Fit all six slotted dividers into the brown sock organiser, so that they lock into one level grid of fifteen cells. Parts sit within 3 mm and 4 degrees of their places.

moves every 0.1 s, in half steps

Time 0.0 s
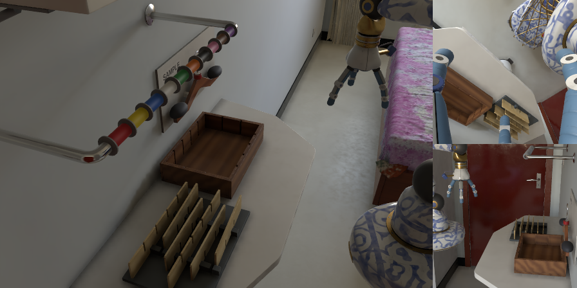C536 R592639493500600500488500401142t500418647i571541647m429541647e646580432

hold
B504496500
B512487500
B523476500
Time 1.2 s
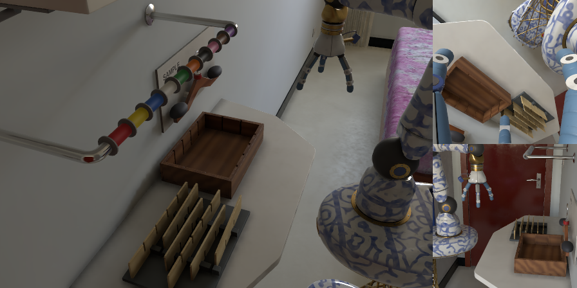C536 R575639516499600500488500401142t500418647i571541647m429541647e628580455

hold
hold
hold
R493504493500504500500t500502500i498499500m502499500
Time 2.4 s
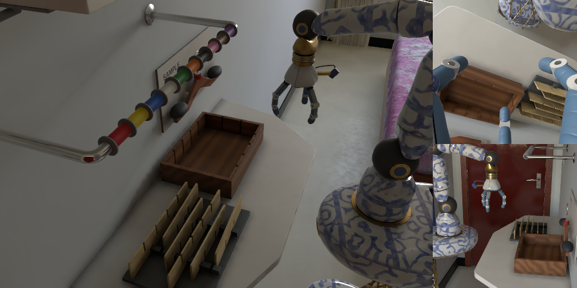C536 R553655496500600500447500415102t500437647i550529647m450529647e622579454

R428548437499540503500t500507500i491494500m509495500
R428546437499540503500t500508500i490494500m510494500
R429544438499538503500t500508500i490494500m510494500
R428542440499538503500t500508500i490494500m510494500
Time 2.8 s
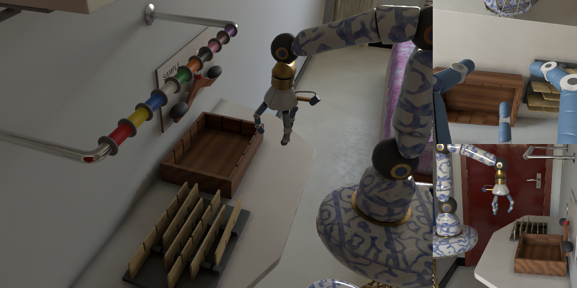C536 R538665483500600500425500434078t500447647i539522647m461522647e612578454

R427540438499540503500t500508500i489494500m510494500
R427538438498540501500t500509500i489494500m511494500
R428536437498538501500t500512500i489494500m511494500
R427534438499538503500t500512499i489494499m511493499
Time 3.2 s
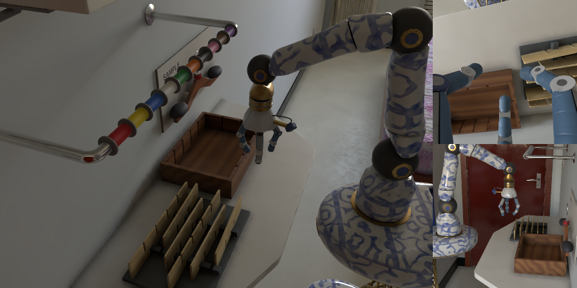C536 R523673469501600500409501458052t500459647i526515647m474515647e598579453

R428532437499538503500t500513499i495497499m505497499
R428530440501540502500t500513500i495497500m505497500
R428528440501540502500t500512500
R427526438499538503500t500502499i495497498m506497498
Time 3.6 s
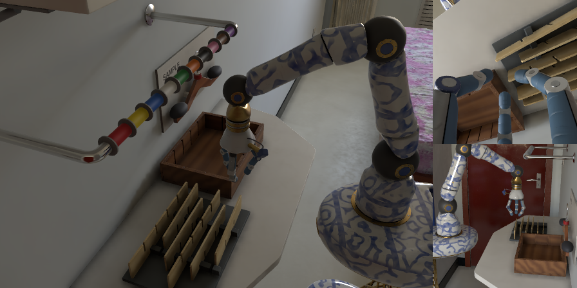C536 R508679456501600501401501486033t500474647i520512647m479512647e583582451

R427524438499538503500t500510496i484491493m516491493
R427524438499538503500t500501500i498499499m502499499
R427526438499540503500t500509498i492496497m507496497
R428530440499540503500t500497502i508504503m492505503
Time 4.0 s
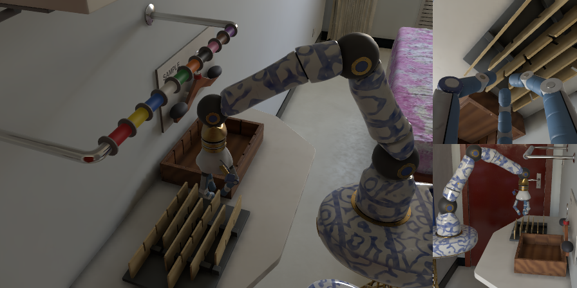C536 R493685443501600500401501514017t500480645i512507644m487507644e569589445

R430534440499538503500t500499502m494504503
R438542447499534503500t500497502i507504503m493504503
R449546457499528503500
R467540474499516503500
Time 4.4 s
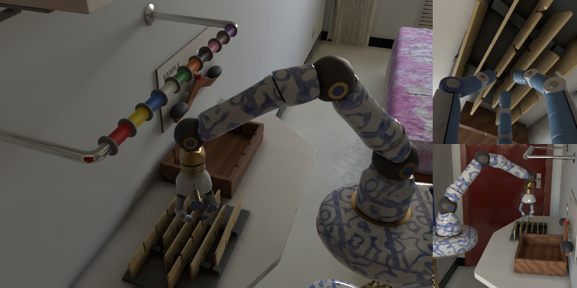C536 R482693433501600500406501535029t500477647i519511646m481511646e557599439

R485530488499506503500
R496516498
hold
R498498501500500500500
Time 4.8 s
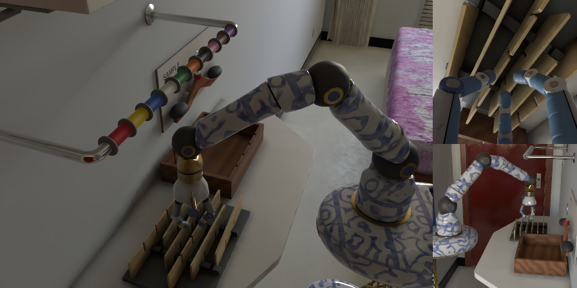C536 R480697431500600500407500538029t500477647i519511646m480511646e554601437

hold
hold
R504512500t500503500i498499500m502499500
R507526500498500501500t500505500i496498500m504498500
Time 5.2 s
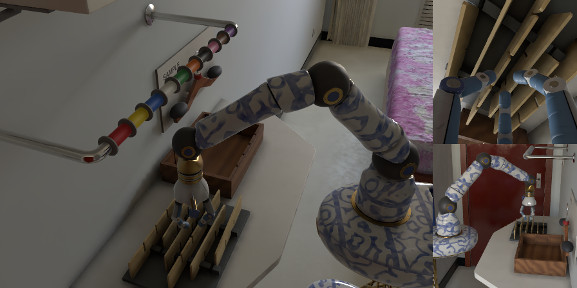C536 R481699431500600500407500538027t500478647i519511646m481511646e554601437

R507536500t500505500
R503538501t500505500i496497500m504497500
R502532499t500505500i496497500m504497500
R500522500t500505500i496497500m504497500
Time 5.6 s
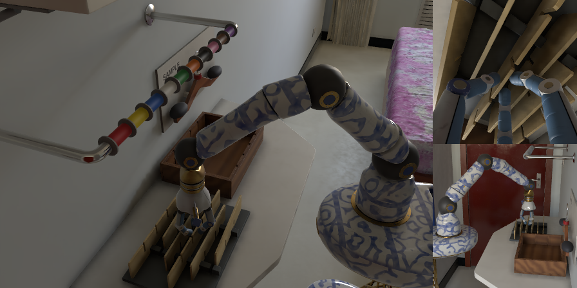C536 R481706431500600499407500538016t500485647i514508647m486508647e552603437

R500510500t500505500i496498500m504498500
R500504500t500505500i496498500m504498500
Rt500501500i495498500m504498500
Ri495497500m505497500
